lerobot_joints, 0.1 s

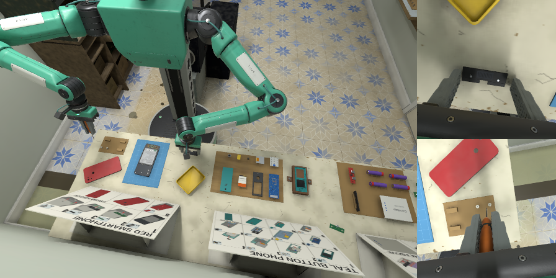R joints 103 56 -117 134 -117 70 83, 477 -232 959, 33 0 -94, 0 -100 0, 15. L joints 52 49 -72 119 -117 91 65, 460 207 841, 0 0 -100, -2 -100 0, 71. Torso joints 660. Base. Camera 877 368 1751, -48 -8 -88, -14 99 -2
{"right_j1.pos": 103.3, "right_j2.pos": 56.0, "right_j3.pos": -117.3, "right_j4.pos": 133.9, "right_j5.pos": -116.5, "right_j6.pos": 69.9, "right_j7.pos": 83.4, "right_grip.pos": 13, "left_j1.pos": 51.9, "left_j2.pos": 48.9, "left_j3.pos": -72.4, "left_j4.pos": 119.2, "left_j5.pos": -117.1, "left_j6.pos": 90.9, "left_j7.pos": 65.0, "left_grip.pos": 65, "t1.pos": 659.6, "forward.pos": 0.0, "left.pos": 0.0, "turn_left.pos": 0.0}

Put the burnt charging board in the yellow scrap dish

{"right_j1.pos": 103.3, "right_j2.pos": 56.1, "right_j3.pos": -117.3, "right_j4.pos": 133.9, "right_j5.pos": -116.5, "right_j6.pos": 69.9, "right_j7.pos": 83.4, "right_grip.pos": 0, "left_j1.pos": 52.8, "left_j2.pos": 45.4, "left_j3.pos": -72.8, "left_j4.pos": 121.4, "left_j5.pos": -119.4, "left_j6.pos": 93.1, "left_j7.pos": 69.1, "left_grip.pos": 65, "t1.pos": 659.5, "forward.pos": 0.0, "left.pos": -0.1, "turn_left.pos": 0.0}
